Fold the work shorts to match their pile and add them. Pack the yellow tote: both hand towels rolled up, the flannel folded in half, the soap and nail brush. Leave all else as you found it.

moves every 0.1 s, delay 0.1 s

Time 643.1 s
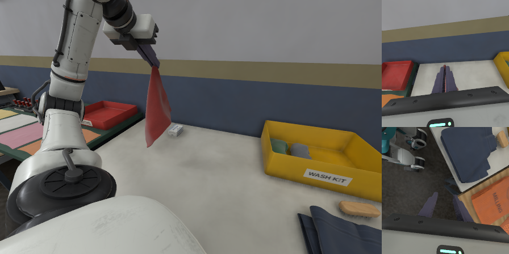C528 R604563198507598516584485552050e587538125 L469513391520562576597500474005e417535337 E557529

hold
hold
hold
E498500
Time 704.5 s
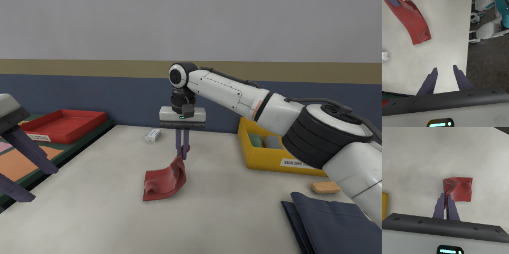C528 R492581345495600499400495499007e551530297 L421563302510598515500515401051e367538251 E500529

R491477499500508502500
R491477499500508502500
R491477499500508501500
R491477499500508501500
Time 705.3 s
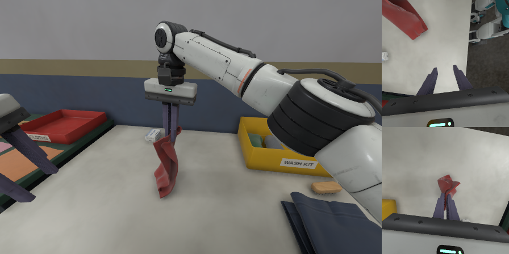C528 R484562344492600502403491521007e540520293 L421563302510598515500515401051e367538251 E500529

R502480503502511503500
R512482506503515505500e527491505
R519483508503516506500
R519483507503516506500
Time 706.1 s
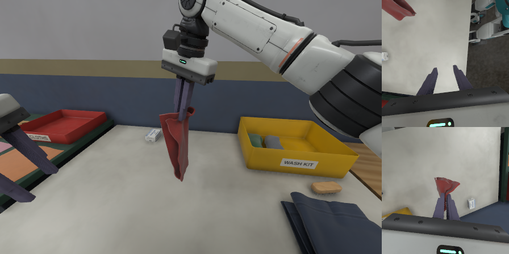C528 R493545348481597515421476557007e556513293 L421563302510598515500515401051e367538251 E500529

R511490504502509503500
hold
hold
R499500500
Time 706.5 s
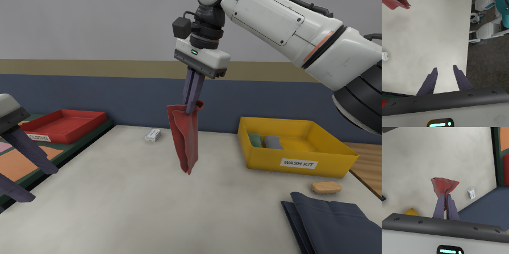C528 R498541350479595521431470566007e562512293 L421563302510598515500515401051e367538251 E500529

hold
hold
hold
hold
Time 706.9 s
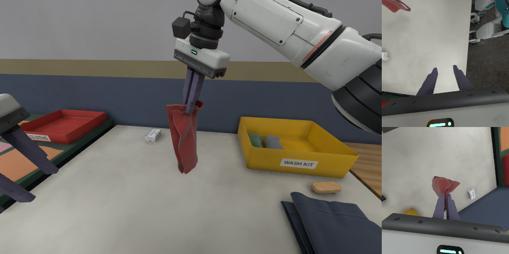C528 R498541350479596521431471566007e562512293 L421563302510598515500515401051e367538251 E500529

hold
hold
hold
hold
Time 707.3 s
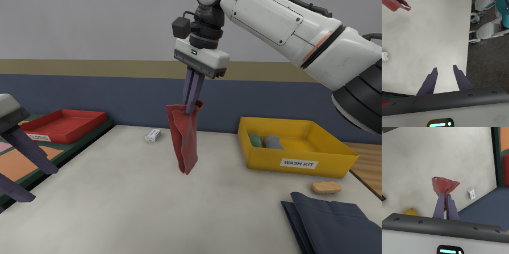C528 R498541350479596521431471566007e562512293 L421563302510598515500515401051e367538251 E500529

hold
hold
hold
hold
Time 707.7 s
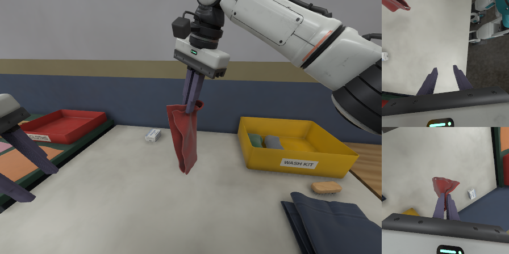C528 R498541350479596521431471566007e562512293 L421563302510598515500515401051e367538251 E500529

hold
hold
hold
hold
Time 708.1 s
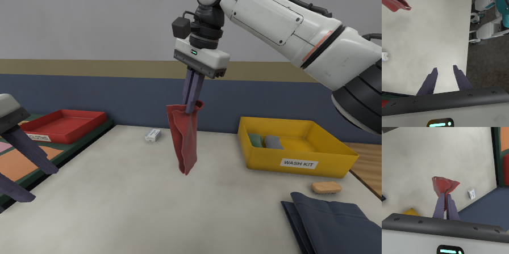C528 R498541350479596521431471566007e562512293 L421563302510598515500515401051e367538251 E500529

hold
hold
hold
hold
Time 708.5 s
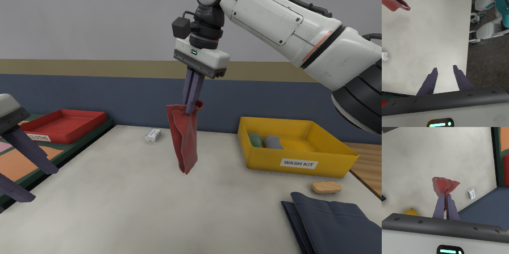C528 R498541350479596521431471566007e562512293 L421563302510598515500515401051e367538251 E500529

hold
hold
hold
hold
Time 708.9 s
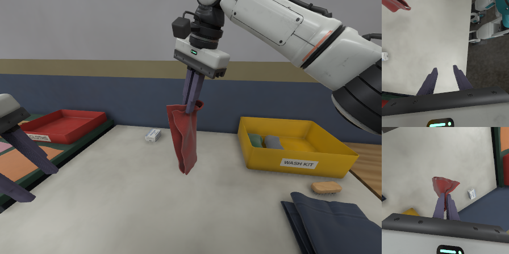C528 R498541350479596521431471566007e562512293 L421563302510598515500515401051e367538251 E500529

hold
hold
hold
hold
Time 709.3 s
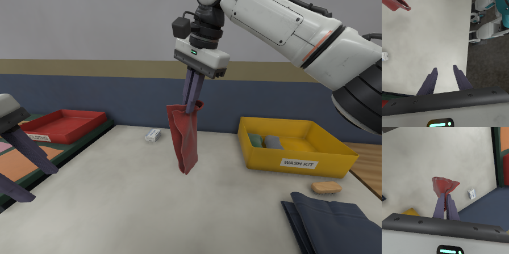C528 R498541350479596521431471566007e562512293 L421563302510598515500515401051e367538251 E500529

hold
hold
hold
hold
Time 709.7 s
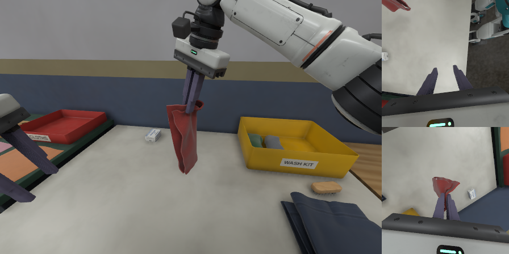C528 R498541350479596521431471566007e562512293 L421563302510598515500515401051e367538251 E500529

hold
hold
R514497503502504502500
R527495507504507503500
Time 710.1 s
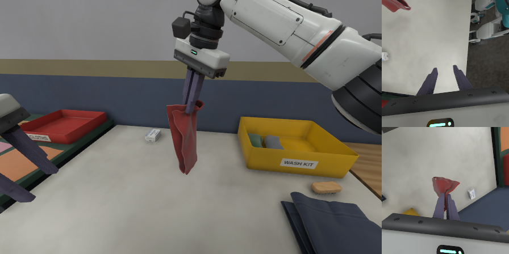C528 R498541350479595521432470567007e562512292 L421563302510598515500515401051e367538251 E500529

R533494508505507503500e535500496 L501500500
R532494507505507502500
R532493507505507502500
R532493507504507503500
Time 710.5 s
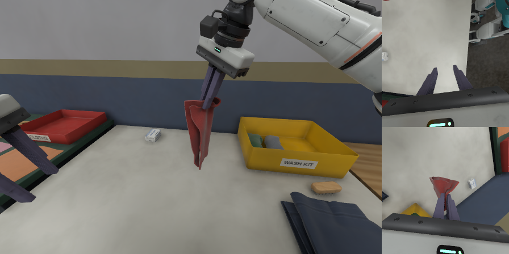C528 R512538353478593531441462571007e576513291 L421563302510598515500515401051e367538251 E500529

R532493508504507503500
R532493508505507502500
R532494507505507502500
R532494507505507503500
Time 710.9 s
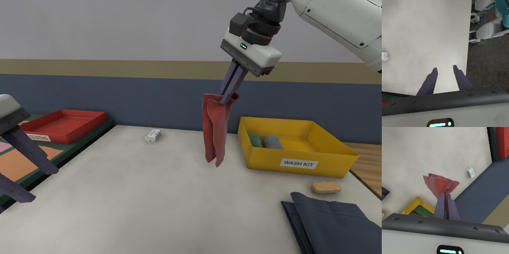C528 R526535356478589540450455574007e587515288 L421563302510598515500515401051e367538251 E500529

R533493507505507503500e524502489
R533493507505507502500e523501488
R532493507505507502500e521502488
R532494508505507503500
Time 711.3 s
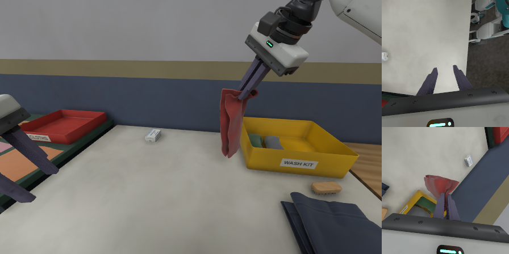C528 R541532359480585549459447575007e598516283 L421563302510598515500515401051e367538251 E500529

R533493508505507503500
R533493507505507503500
R532493507505507502500
R532493507505507502500
